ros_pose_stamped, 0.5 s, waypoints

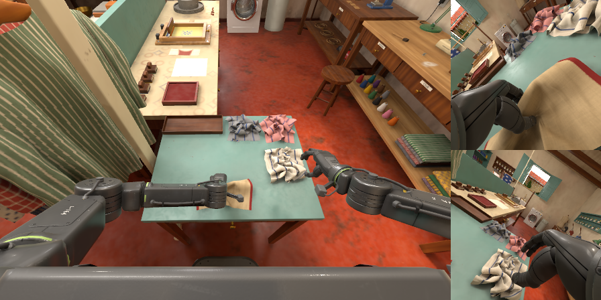R 416 -263 1002, 30 18 -94, 95 0 31, 40, tips 13 13 105, 20 65 106, 5 66 105, -8 34 55, -18 33 50. L 419 11 813, -1 -1 -100, -100 4 1, 13, tips 13 -25 104, 20 -50 105, 6 -51 105, -8 -35 49, -18 -34 44. Base. Head 0 54. Camera 125 -2 1499, 58 0 -81, 0 -100 0
right_pose: {position: {x: 0.4157, y: -0.2632, z: 1.0017}, orientation: {x: 0.685, y: 0.707, z: 0.172, w: 0.049}}
right_gripper: {position: 0.0396}
right_thumb: {thumb_x: 0.0128, thumb_y: 0.0132, thumb_z: 0.1047}
right_index: {index_x: 0.0201, index_y: 0.0653, index_z: 0.1057}
right_middle: {middle_x: 0.0051, middle_y: 0.0655, middle_z: 0.1053}
right_ring: {ring_x: -0.0080, ring_y: 0.0343, ring_z: 0.0550}
right_little: {little_x: -0.0179, little_y: 0.0329, little_z: 0.0498}
left_pose: {position: {x: 0.4187, y: 0.0108, z: 0.8133}, orientation: {x: 0.694, y: -0.720, z: -0.002, w: 0.006}}
left_gripper: {position: 0.0126}
left_thumb: {thumb_x: 0.0131, thumb_y: -0.0252, thumb_z: 0.1039}
left_index: {index_x: 0.0197, index_y: -0.0503, index_z: 0.1049}
left_middle: {middle_x: 0.0056, middle_y: -0.0507, middle_z: 0.1053}
left_ring: {ring_x: -0.0081, ring_y: -0.0351, ring_z: 0.0487}
left_little: {little_x: -0.0181, little_y: -0.0344, little_z: 0.0441}
base: {forward: 0.0000, left: 0.0000, turn_left: 0.000}
head: {pan: 0.000, tilt: 0.950}

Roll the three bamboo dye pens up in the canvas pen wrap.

right_pose: {position: {x: 0.4158, y: -0.2632, z: 1.0017}, orientation: {x: 0.685, y: 0.707, z: 0.172, w: 0.049}}
right_gripper: {position: 0.0398}
right_thumb: {thumb_x: 0.0129, thumb_y: 0.0130, thumb_z: 0.1047}
right_index: {index_x: 0.0201, index_y: 0.0654, index_z: 0.1057}
right_middle: {middle_x: 0.0050, middle_y: 0.0656, middle_z: 0.1053}
right_ring: {ring_x: -0.0080, ring_y: 0.0343, ring_z: 0.0551}
right_little: {little_x: -0.0175, little_y: 0.0329, little_z: 0.0491}
left_pose: {position: {x: 0.4193, y: 0.0112, z: 0.8224}, orientation: {x: 0.694, y: -0.720, z: 0.001, w: 0.003}}
left_gripper: {position: 0.0000}
left_thumb: {thumb_x: 0.0137, thumb_y: -0.0315, thumb_z: 0.1023}
left_index: {index_x: 0.0200, index_y: -0.0482, index_z: 0.1044}
left_middle: {middle_x: 0.0054, middle_y: -0.0471, middle_z: 0.1040}
left_ring: {ring_x: -0.0081, ring_y: -0.0352, ring_z: 0.0485}
left_little: {little_x: -0.0178, little_y: -0.0343, little_z: 0.0445}
base: {forward: -0.0001, left: 0.0000, turn_left: 0.000}
head: {pan: 0.002, tilt: 0.950}
